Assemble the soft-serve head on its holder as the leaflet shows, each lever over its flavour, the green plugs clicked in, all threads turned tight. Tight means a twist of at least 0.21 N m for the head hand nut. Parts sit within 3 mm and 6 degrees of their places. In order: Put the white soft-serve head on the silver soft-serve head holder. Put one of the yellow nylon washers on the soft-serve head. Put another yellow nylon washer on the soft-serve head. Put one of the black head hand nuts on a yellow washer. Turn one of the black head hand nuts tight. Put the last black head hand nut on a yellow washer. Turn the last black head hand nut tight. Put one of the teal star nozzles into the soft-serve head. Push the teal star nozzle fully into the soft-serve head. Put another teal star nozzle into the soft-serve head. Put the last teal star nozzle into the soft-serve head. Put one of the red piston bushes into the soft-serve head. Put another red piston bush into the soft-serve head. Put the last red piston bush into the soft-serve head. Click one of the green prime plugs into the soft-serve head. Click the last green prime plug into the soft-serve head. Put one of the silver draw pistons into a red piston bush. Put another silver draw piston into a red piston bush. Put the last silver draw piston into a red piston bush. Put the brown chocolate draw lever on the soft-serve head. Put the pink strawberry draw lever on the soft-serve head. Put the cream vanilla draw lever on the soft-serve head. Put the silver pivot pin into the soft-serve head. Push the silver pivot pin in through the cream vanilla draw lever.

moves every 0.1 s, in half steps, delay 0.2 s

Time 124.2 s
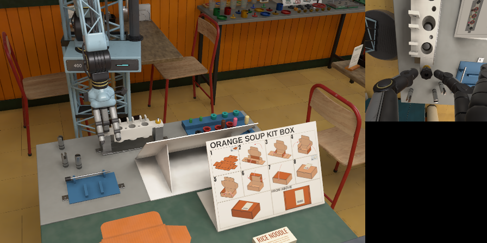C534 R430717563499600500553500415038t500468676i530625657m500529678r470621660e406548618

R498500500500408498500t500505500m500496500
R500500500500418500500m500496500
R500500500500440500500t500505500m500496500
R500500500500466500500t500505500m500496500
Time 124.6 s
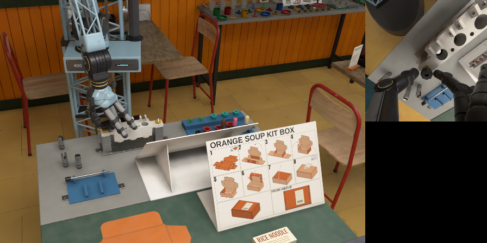C534 R430717563500600500595500470031t500472676i530625657m500526678r470621661e397549616

R500500500500496500500t500505500m500496500
R500500500500522500500t500505500m500501500
R500500500500550500500t500502499m500496499
R500500500500574500500t500507497i500496503m500487495r500501499
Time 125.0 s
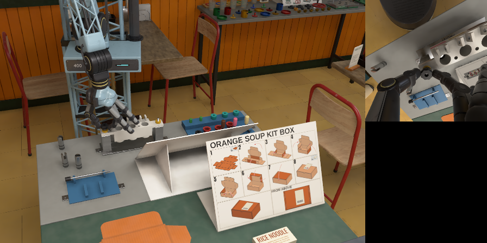C534 R430717563500600499597500478026t500476676i530625657m500525678r470621661e396549615

R500500500500590500500t500512495i500493506m500477492r500497502
R500500500500598500500t500514495i500493506m500476491r500494505
R500498500500602500500t500514495i500492506r500493505
R500498500500602500500i500492506r500495503
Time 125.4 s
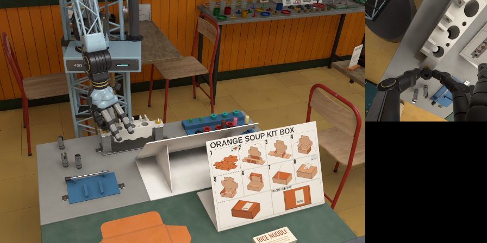C534 R430717563500600500565500424023t500477675i530619662m500523677r470615665e403548617

R500498500500602500500i500492506r500496503
R500498500500602500500i500492505r500493504
R500498500500602500500i500492505r500493504
R500498500500602500500i500492505r500496502
